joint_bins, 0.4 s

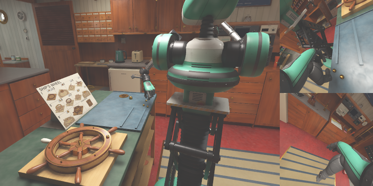R joints 91 0 -46 61 36 -101 41, 596 14 471, 0 0 -100, 100 0 0, 96, tips 15 -12 123, 21 106 124, 4 106 125, -13 107 122, -28 104 102. L joints 108 -1 138 108 54 68 -34, 219 389 79, -1 0 -100, 72 69 -1, 14, tips 17 -27 107, 18 -67 108, 7 -44 74, -10 -40 66, -21 -39 59. Torso joints 375. Base. Camera -876 -69 558, 85 40 -34, 42 -91 -2

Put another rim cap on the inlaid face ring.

129 128 128 128 128 128 128 255 128 128 128 128 128 128 128 128 128 128 128 128 128 128 128 113 133 136 110 130 123 133 36 128 128 128 128 128 128 128 128 128 128 128 128 128 128 128 127 128 128 128
